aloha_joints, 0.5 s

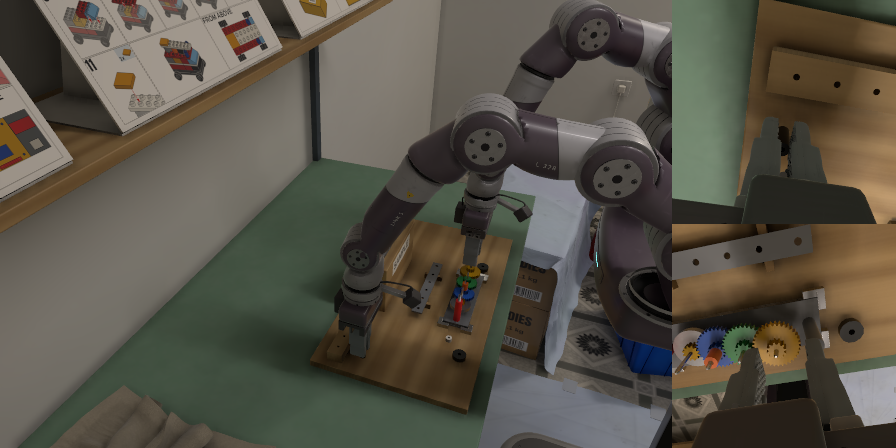R joints -25 22 39 98 0 20 24, 374 -44 104, 1 0 -100, 2 -100 0, 34. L joints 8 52 18 80 0 30 -7, 511 256 55, 1 0 -100, 1 -100 0, 11. Torso joints 751. Base. Camera 253 937 789, 34 -77 -54, -91 -40 -1
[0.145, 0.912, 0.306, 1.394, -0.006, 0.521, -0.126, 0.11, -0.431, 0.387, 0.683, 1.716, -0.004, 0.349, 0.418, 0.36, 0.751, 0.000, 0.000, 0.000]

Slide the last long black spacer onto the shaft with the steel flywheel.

[-0.047, 0.656, 0.392, 1.666, -0.004, 0.424, 0.065, 0.00, -0.170, 0.231, 0.720, 1.888, -0.005, 0.301, 0.159, 0.37, 0.751, 0.000, 0.000, 0.000]
